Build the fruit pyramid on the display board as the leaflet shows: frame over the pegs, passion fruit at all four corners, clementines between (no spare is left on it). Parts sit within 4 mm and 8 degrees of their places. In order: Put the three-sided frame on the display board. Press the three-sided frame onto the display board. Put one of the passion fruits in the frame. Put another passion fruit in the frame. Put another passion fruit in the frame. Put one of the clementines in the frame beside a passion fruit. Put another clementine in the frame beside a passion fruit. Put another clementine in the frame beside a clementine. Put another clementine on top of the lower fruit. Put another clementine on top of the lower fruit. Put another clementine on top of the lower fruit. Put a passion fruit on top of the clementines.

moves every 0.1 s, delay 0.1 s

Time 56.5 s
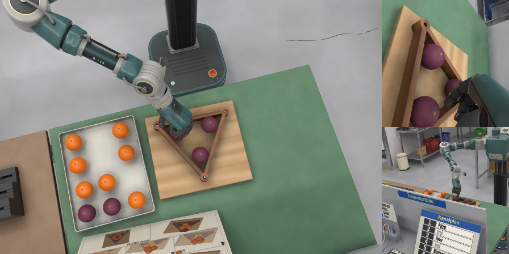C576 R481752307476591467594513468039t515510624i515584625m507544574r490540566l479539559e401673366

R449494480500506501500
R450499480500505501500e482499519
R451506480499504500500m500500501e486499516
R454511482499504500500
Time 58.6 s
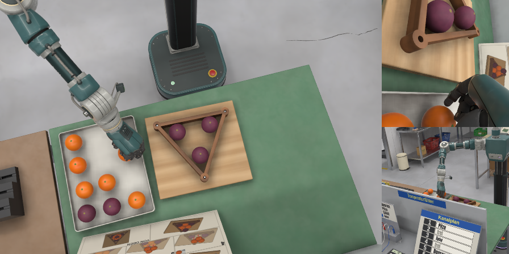C576 R447767294472591469590514459033t515514625i515579626m506544575r490540566l479539559e395678373

Rt499499500i500498500
Rt500503499i501495499m500500499r500500499
Rt501508499i502491498m500500497r500500497l501500498
Rt501512498i501489498
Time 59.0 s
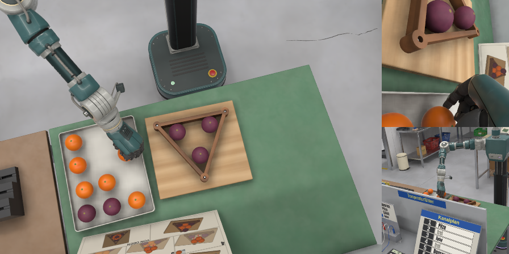C576 R447767294472591469590514459030t515514624i515576626m507544574r490540565l479539559e395678373

Rm500500497r500500497l501500497
Rt501513498i501489498m500500497r500500497
Ri501488498m500500497r500500497l500500498
Rm500500497r500500497l500500498
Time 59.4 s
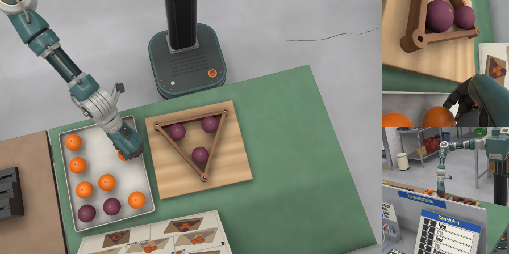C576 R447768294472591469590514459029t515516624i515575625m507544570r490540561l479539556e395678373

hold
Rm500500497r500501497l500501498
R501498502
R501490502m500500497l500501498
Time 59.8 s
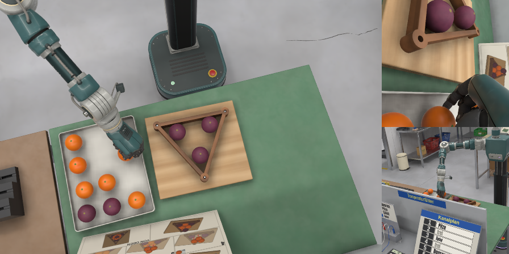C576 R447767294472591469590514459029t515516624i515575625m507544566r491541558l479540553e395678373

R502479502m500500497r499501499
R507465502e495488504
R514457504e498486503
R529460506500497500500m500501499r500501499l500501499e503486497
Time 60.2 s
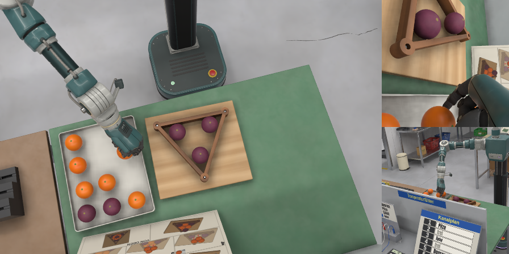C576 R449755294472591469590513459029t515516624i515575625m507544563r490542557l478540552e393674375

R542472508500493501500
R551484508500490501500
R554492509500488500500
R555498510500486500500
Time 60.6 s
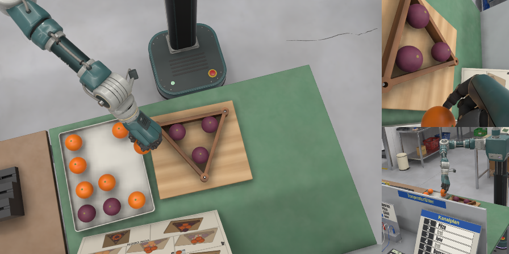C576 R469747297476591465594514470029t515516624i515575625m507545562r490542556l478541551e399671368

R555500510500486500500e528497476
R554504509500488500500
R551507508500491500500
R538512507500495500500
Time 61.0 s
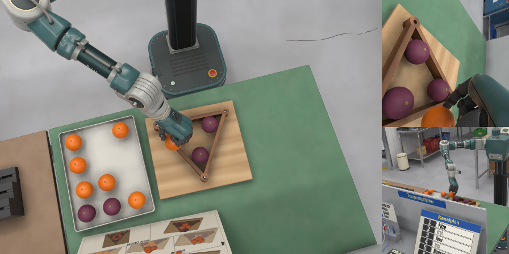C576 R491749299482591462598514487029t515516624i515575625m507545562r490542556l478541551e411671358

R523512505
R510509504
hold
hold
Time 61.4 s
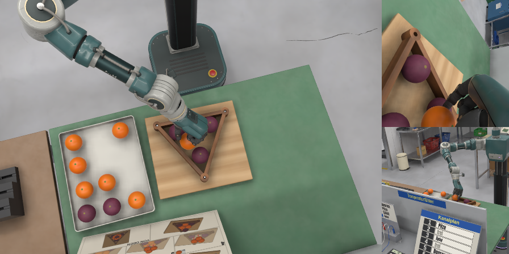C576 R497753300483591462598514488029t515516624i515575625m507545562r490542556l478541551e416673355

hold
R500506501t501510499i501490499r500501500
R499512500t501509499i501491499
R499517501t501508499
R500517501i501492499m500500501
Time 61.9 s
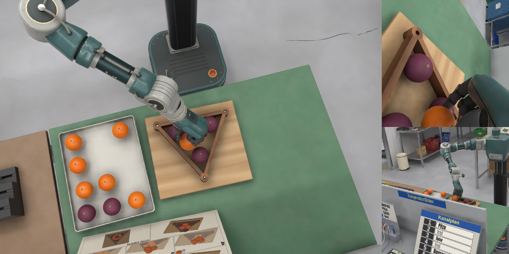C576 R496756300483591462598514488029t516516624i515575625m507545562r490543556l478541551e416675355

R501514502t500507499
R501509502r500500501l500500501
R501504501i501493499m500500501
hold
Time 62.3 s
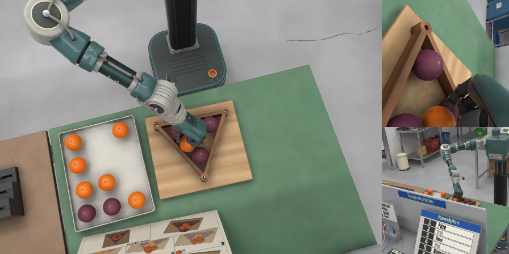C576 R496762300483591462598514488030t516515624i515575625m507545563r490543556l478541551e417678355

Rm500500501
R501499502
Rt500505500i500495500e500497500
Rt500502500i500498500
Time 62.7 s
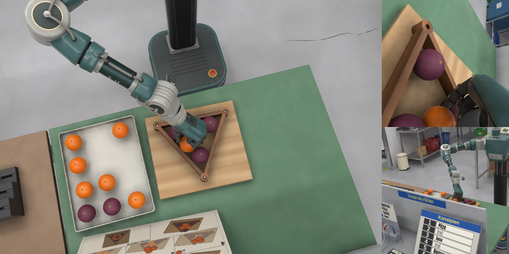C576 R496762300483591462598514488030t516515624i515576626m507545564r490543557l478541552e417677355

Rt500499500i500501500
Rt500499500
Rt500498500i500502500
Ri500504500m500499503r500499502l500500501
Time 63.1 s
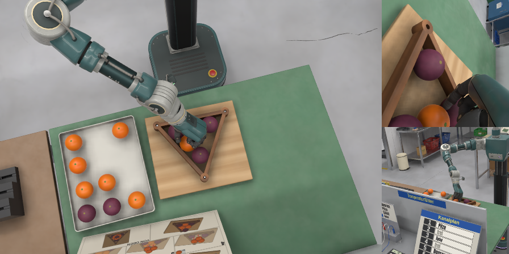C576 R496762300483591462598514488032t516514624i515577626m507545564r490543557l478541552e417677355

Rt500499500m500499505r500500503l500500503
Rm500500506r500498505l501498505
Rm500500506r500500504l501499503
Rr500500502l501498503
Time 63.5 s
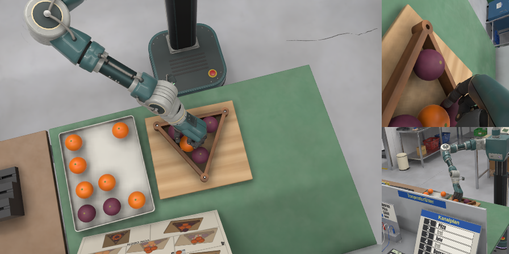C576 R496762300483591462598514488034t516513624i515580626m507544571r490541562l478540556e417677355

Rm500500503r500500502l501499503
hold
R500499501r500500502
R499492500r500499502l500500501
R497483497t500497500i500503500
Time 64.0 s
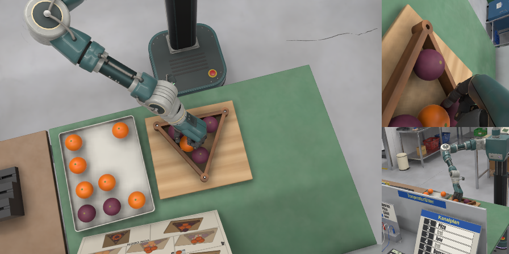C576 R496762300483591462598514488034t516513624i515580626m506544574r490542564l479539559e417677355

R489474488i500504500
R480472479500501499500
R476479476499506496500
R478488478497512493500t500499500e486499509
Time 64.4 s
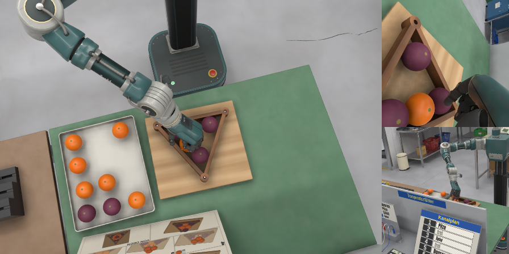C576 R490752294483591462598513487039t515510624i515584626m506544574r490541566l479539560e412673357

R480494481496515491500e488501508
R481495481496516491500
R480497479497516491500
R478498477496516490500
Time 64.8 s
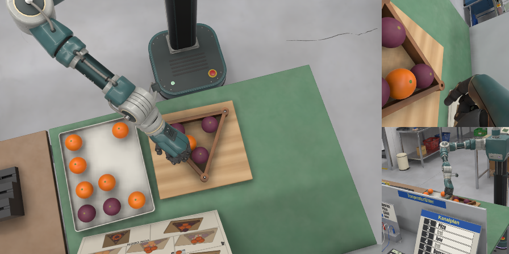C576 R482749285486591461594500466040t516510624i515584626m506544574r490541566l479539560e408674360

R477500477496516490500
R477500477496516490500
R479500477496516491500
R481501479496517491500
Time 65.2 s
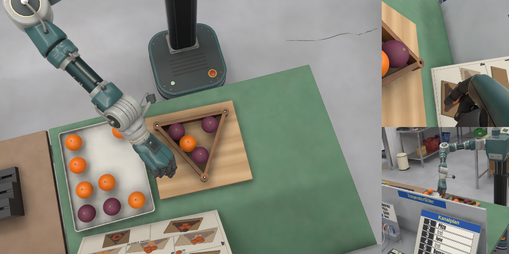C576 R472749275490591459583485446040t516510624i515584626m507544574r490541566l479539560e405679363

R482501481496517491500
R480503481496516491500
R477508477497511493500
R475513473498507496500
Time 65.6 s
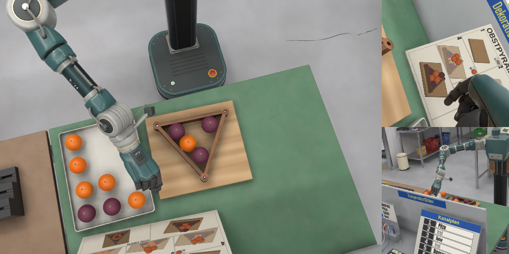C576 R463751266491590457566473430040t516510624i515584626m506544574r490541566l479539560e404687364

R481517478
R489518488499501499500
R496511497
hold
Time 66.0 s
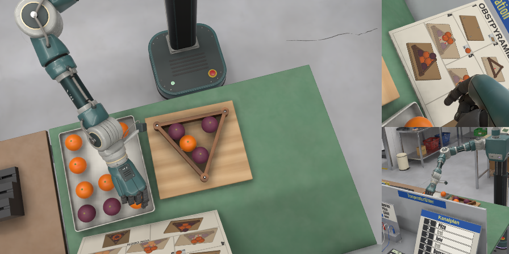C576 R456758258492590456563470428040t515510624i515584626m506544574r490541566l479539560e408689362

hold
hold
hold
hold
R502500502
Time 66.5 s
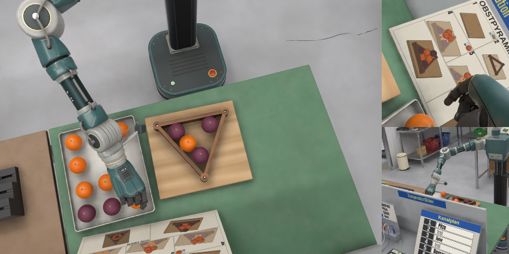C576 R456758258492589456563470428040t515510624i515584626m506544574r490541566l479539560e408689362

hold
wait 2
R501510502
R500521502
R500526502
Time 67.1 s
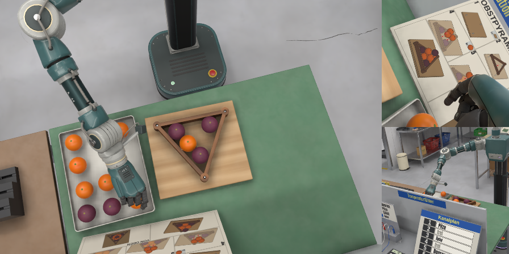C576 R456762258492589456563470428040t515510624i515584626m506544574r490541566l479539560e409692362

R500520501
R501512502
hold
hold
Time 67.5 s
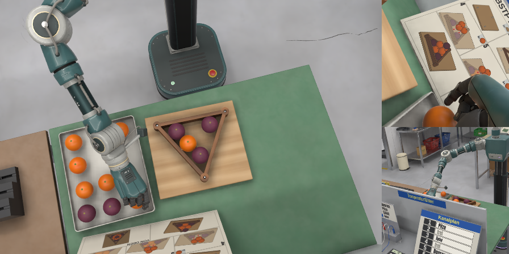C576 R456768258492589456563470428040t515510624i515584626m507544574r490541566l479539560e410696362

Rt500503500i500498500
Rt500508500i500493500
Rt500512500i500489500
Rt500511500i500488500
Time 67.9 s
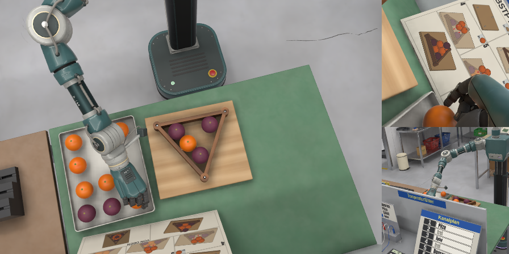C576 R456768258492589456563470428031t515515624i515579626m506544574r490541566l479539560e410696362

Rt499500500i500498500
Rt500504499i501494499m500500499r500500499l500500499
Rt501509499i502489498m500500497r500500497l501500497
Rt501511498i501489498
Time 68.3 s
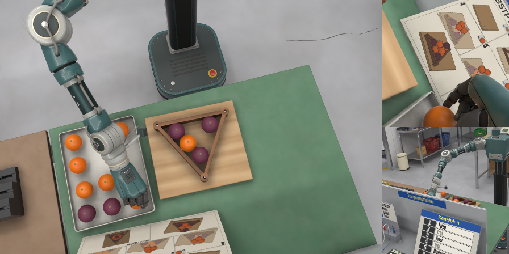C576 R456768258492589456563470428030t515515624i515577626m507544573r490541564l479539558e410696362

Rt501513498i501488498m500500497r500500497l501501497
Rm500500497r500500497l501500497
Ri501488498m500500497l500500498
Rm500500497r499500497l500500498
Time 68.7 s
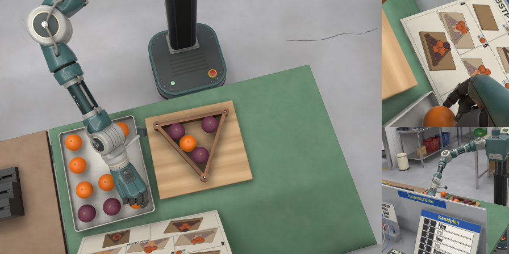C576 R456768258492589456563470428029t515516624i515577625m507544569r491540561l479539555e410696362

hold
Rm500500497r500501497l500501498
R501497502
R501490502m500500497r500501498l500501498
R501479503
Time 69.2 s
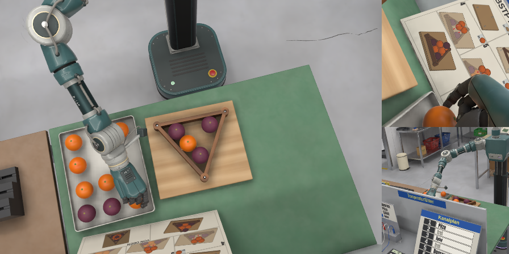C576 R456768258492589456563470428029t515516624i515577625m507544565r490541557l479540552e410695362

R504466505e492476500
R509457510m500501499r500502499l500501499
R519459519500499501500
R530470529501498501500
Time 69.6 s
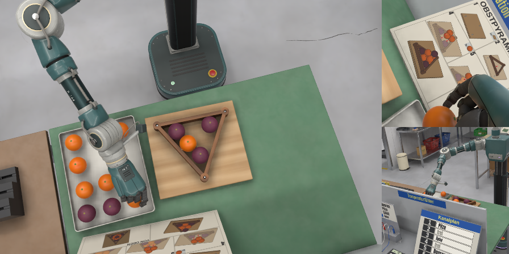C576 R458754260492589455563470428029t515516624i515577625m507545563r490543556l478541551e405687364

R539481535501494500500
R541489536501492500500
R541495537501490500500
R541497537501490500500
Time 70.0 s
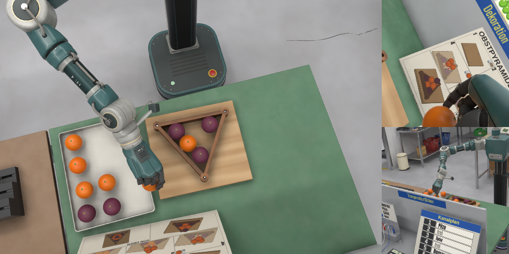C576 R473747273495590456569471434030t515516624i515577625m507545563r490543556l478542551e403687366

R541499538501490500500e504501497
R542500538501490500500e506500495
R542501537501489500500
R541503537502489500500
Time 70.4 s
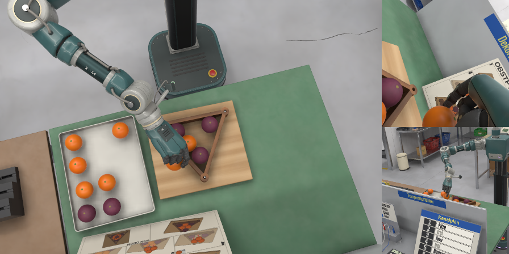C576 R490746288502590457578472444030t515516624i515577625m507545563r490543556l478542551e404688364

R540507536501492500500
R537511534
R528516526
R517515515
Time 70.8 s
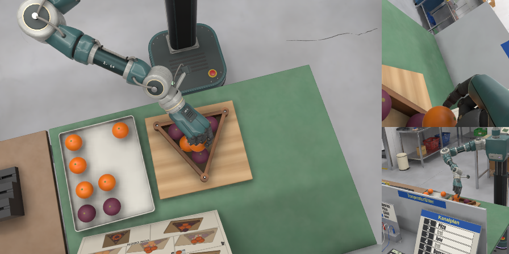C576 R506750301506591458582472451030t515516624i515577625m507545563r490543556l478542551e410694362

R507510506
hold
R501500501
R501500502
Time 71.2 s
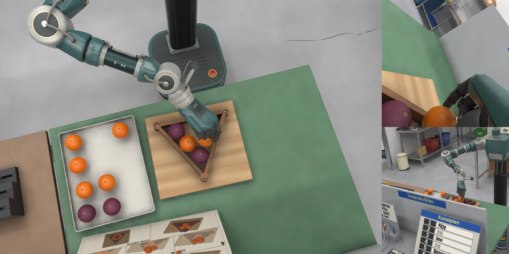C576 R509754303506591458582472451030t515516624i515577625m507545563r490543556l478542551e411696362

R501501502
R501506502
R501514502
R501520502
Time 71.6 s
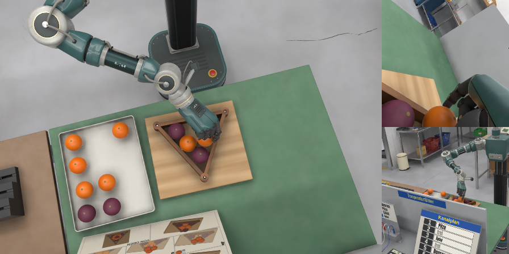C576 R509757304506591458582472451030t515516624i515577625m507545563r490543556l478542551e411698362

R501521502
R501517502
R501511501
R501505501
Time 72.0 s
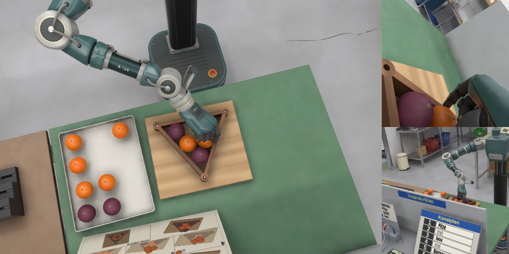C576 R509764304506591458583472451030t515516624i515577625m507545563r490543556l478542551e412702363

hold
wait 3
R500499501
R499499500
hold
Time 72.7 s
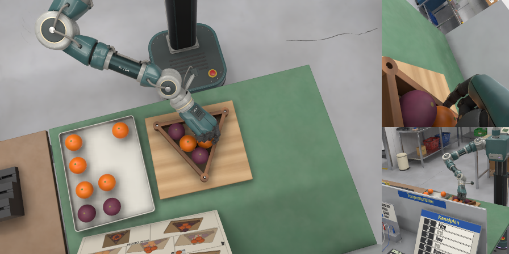C576 R509764304506591458583472451030t515516624i515577625m507545563r490543556l478542551e412703363

hold
hold
R501500501t501509499i501491499
Rt500503500i500497500
Rt500499500i500501500
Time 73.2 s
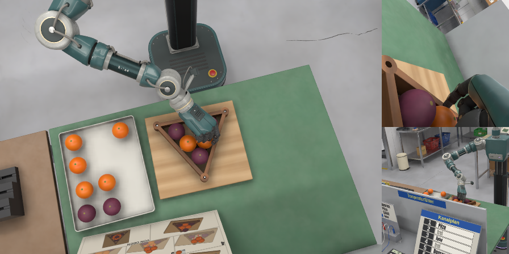C576 R509764304506591458583472451030t516516624i515577626m507545563r490543556l478542551e412703363

Rt500499500i500501500
Rt500498500i500501500
Ri500501500
Ri500501500
Ri500501500
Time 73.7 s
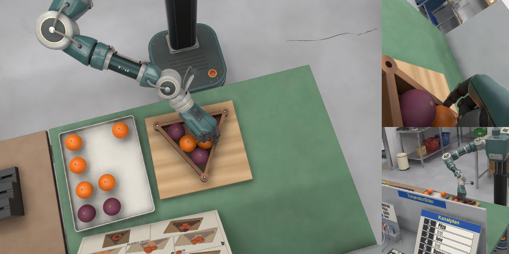C576 R509764303506591458583472451034t515514624i515580626m507545563r490543556l478542551e412703363

hold
hold
R501498502t500497500i500502500
R500489502t500496500i500504500m500499505r500498504l500499503e498488497
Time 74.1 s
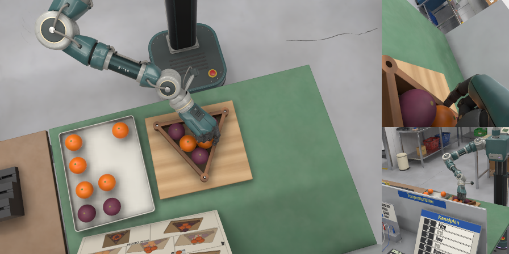C576 R509764304506591458583472451034t515513624i515580626m507545563r490543556l478542551e412703363

R498479502m500499506e495482497
R487468503m500500506r500498507l501498506e485477503
R474465506501500501500m500500506r500500504l500499503
R459470507501501503500m500499505r500500504l500500502
